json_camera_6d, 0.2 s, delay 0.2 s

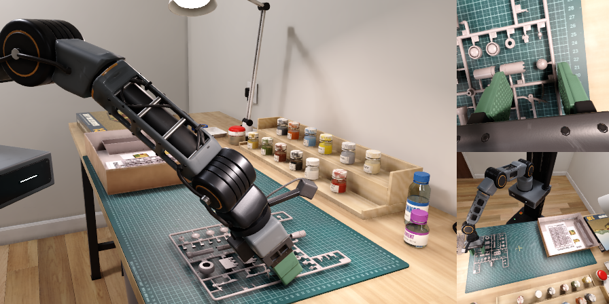R 83 180 686, 47 75 47, 43 27 -86, 56. Camera 400, 1 -96 -29
{"arm": {"position": [0.083, 0.180, 0.686], "rotation": [0.770, -0.609, 0.190, 0.427, 0.270, -0.863], "gripper": 0.056}}

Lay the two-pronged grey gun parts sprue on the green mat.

{"arm": {"position": [0.083, 0.190, 0.688], "rotation": [0.772, -0.608, 0.188, 0.424, 0.271, -0.864], "gripper": 0.072}}
